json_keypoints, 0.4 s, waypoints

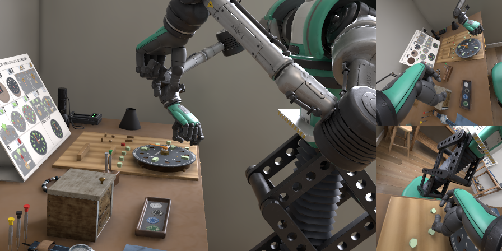R 323 -234 808, 2 4 -100, -86 51 0, 13, tips 18 28 106, 17 67 108, 7 44 73, -10 41 63, -21 39 58. L 400 230 1063, 0 0 -100, -57 82 0, 17, tips 15 -24 124, 15 -69 126, 7 -43 74, -10 -40 66, -21 -39 60. Base. Camera 386 1011 1206, -5 -97 -26, -99 3 10
{"right": {"points": [320.8, -238.9, 928.2, 336.9, -242.7, 808.2, 308.8, -226.1, 808.3], "thumb": [17.5, 27.7, 106.5], "index": [17.5, 66.6, 107.8], "middle": [6.6, 44.0, 73.5], "ring": [-10.4, 40.8, 63.1], "little": [-21.2, 39.3, 58.2]}, "left": {"points": [400.8, 230.3, 1182.6, 389.6, 245.2, 1062.6, 410.9, 214.5, 1062.6], "thumb": [15.2, -23.9, 124.1], "index": [15.4, -69.5, 125.8], "middle": [6.6, -43.0, 73.8], "ring": [-9.9, -40.1, 66.2], "little": [-21.2, -38.8, 59.8]}, "base": [0.0, 0.0, 0.000]}

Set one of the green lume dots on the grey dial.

{"right": {"points": [317.3, -242.5, 917.5, 332.3, -250.5, 797.6, 304.6, -233.2, 797.4], "thumb": [17.5, 27.0, 106.4], "index": [17.5, 66.5, 107.7], "middle": [6.6, 44.0, 73.7], "ring": [-10.4, 40.8, 65.1], "little": [-21.3, 39.2, 59.9]}, "left": {"points": [401.5, 230.9, 1182.5, 390.2, 246.0, 1062.5, 411.6, 215.1, 1062.5], "index": [15.3, -69.2, 125.7], "middle": [6.6, -43.1, 74.0], "ring": [-9.9, -40.2, 65.6], "little": [-21.0, -38.7, 59.8]}, "base": [0.0, -0.1, 0.000]}
